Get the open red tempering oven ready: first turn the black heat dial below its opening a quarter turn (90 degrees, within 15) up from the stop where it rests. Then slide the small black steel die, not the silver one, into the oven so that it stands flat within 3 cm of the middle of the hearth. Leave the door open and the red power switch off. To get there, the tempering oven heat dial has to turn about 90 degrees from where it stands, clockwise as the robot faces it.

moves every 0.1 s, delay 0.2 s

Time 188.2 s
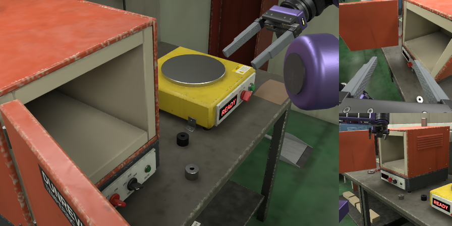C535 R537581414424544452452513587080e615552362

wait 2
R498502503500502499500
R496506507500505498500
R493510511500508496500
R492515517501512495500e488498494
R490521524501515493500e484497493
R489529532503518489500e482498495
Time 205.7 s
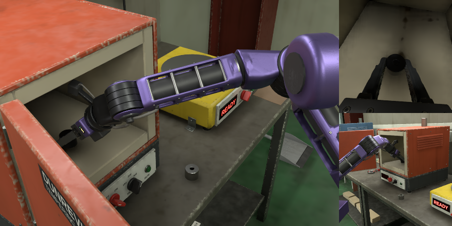C535 R437638426434565538550500587039e566588415

R501507501
R501508501
R501507501
R501505501
R500503500
hold
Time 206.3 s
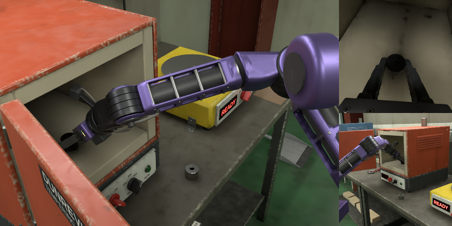C535 R438641426434565538550501587039e566589415

hold
R500503500500500500518
hold
hold
hold
R504496497
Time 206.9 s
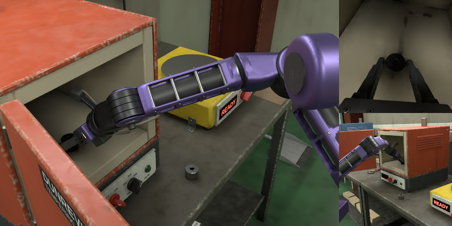C535 R438642426434565538550500587057e565589415

R510489494
R519484489500500500505
R530483484
R538484479
R543488476e537476490
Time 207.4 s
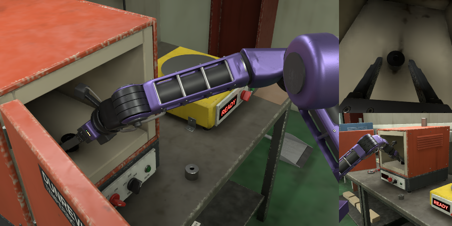C535 R446636421434565538550500587062e573582413

R544492475e538479489
R545493476500501500500e538480487
R544493475500501500503e538482486
R543493476
R537494480
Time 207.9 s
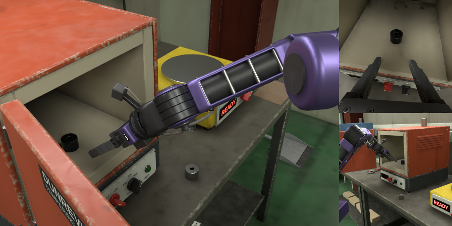C535 R467632409434565538551500586064e594570406

R527495485
R515497491
R506499497
hold
hold
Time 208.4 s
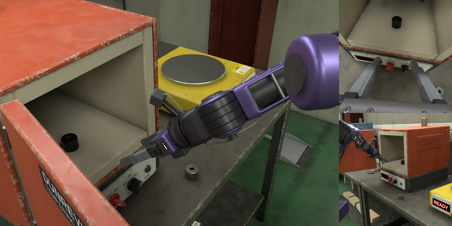C535 R482629400434565538551501586065e605568403

hold
hold
hold
hold
hold
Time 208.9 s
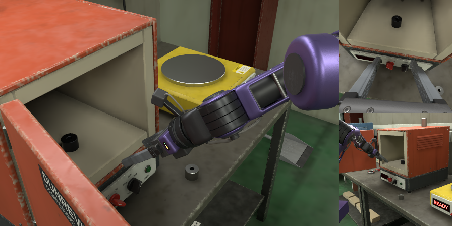C535 R482629401434565538551501586065e605568403

hold
hold
hold
hold
hold
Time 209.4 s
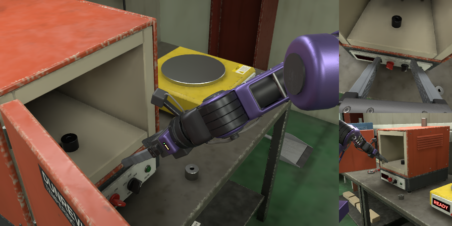C535 R482629401434565538551501586065e605568403

done
